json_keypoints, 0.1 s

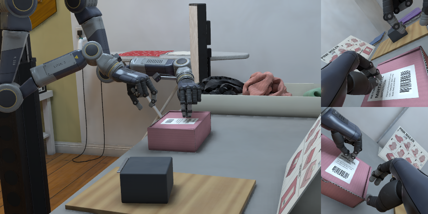R 448 -96 908, 28 0 -96, 96 -2 28, 27, tips 15 26 124, 24 68 126, 7 67 125, -10 41 66, -21 39 59. L 559 -11 859, 19 -46 -87, -33 80 -50, 0, tips 15 -49 122, 24 -53 125, 6 -52 125, -10 -43 54, -22 -43 49. Base. Camera 973 -1471 1225, -32 92 -22, 95 32 -4
{"right": {"points": [413.4, -96.4, 1022.6, 425.1, -95.7, 900.9, 470.0, -96.5, 914.2], "thumb": [15.3, 25.6, 124.0], "index": [23.5, 67.6, 125.7], "middle": [6.6, 67.3, 125.3], "ring": [-10.0, 40.6, 65.7], "little": [-21.4, 38.6, 59.1]}, "left": {"points": [536.6, 44.9, 962.5, 556.0, -2.7, 853.6, 562.7, -18.7, 863.7], "thumb": [15.2, -48.9, 122.2], "index": [24.0, -53.2, 125.4], "middle": [5.7, -52.0, 124.9], "ring": [-10.1, -43.3, 54.4], "little": [-22.5, -42.8, 49.4]}, "base": [0.0, 0.0, 0.000]}

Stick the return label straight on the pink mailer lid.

{"right": {"points": [416.4, -145.0, 1042.9, 420.8, -144.8, 920.7, 466.5, -143.5, 931.3], "thumb": [15.1, 25.6, 124.2], "index": [23.9, 67.8, 124.9], "little": [-21.1, 38.5, 59.0]}, "left": {"points": [524.5, 45.0, 956.2, 543.7, -2.8, 847.4, 550.3, -18.8, 857.4], "thumb": [15.2, -45.9, 122.2], "index": [24.0, -52.2, 125.5], "middle": [5.7, -51.6, 125.6], "ring": [-10.1, -42.3, 57.4], "little": [-21.5, -40.8, 52.4]}, "base": [0.1, 0.1, 0.000]}
